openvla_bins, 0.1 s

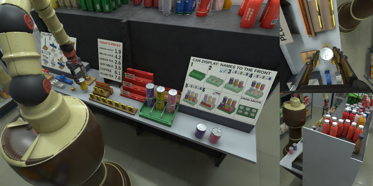R -445 -100 1187, 7 72 69, -55 60 -57, 50. Base. Camera 1702, -6 -72 -69

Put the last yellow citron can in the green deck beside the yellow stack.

132 119 115 128 132 132 87 128 128 128
